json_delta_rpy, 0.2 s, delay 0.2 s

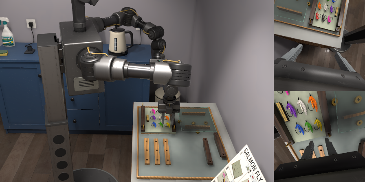R 454 -234 905, 0 1 -100, 96 -29 0, 38. L 527 148 972, -12 -43 -90, -96 27 0, 110. Base. Camera -81 -1517 1850, 24 84 -48, 96 -26 1

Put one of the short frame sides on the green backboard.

{"right": {"position": {"x": 25.8, "y": -40.3, "z": 0.2}}}
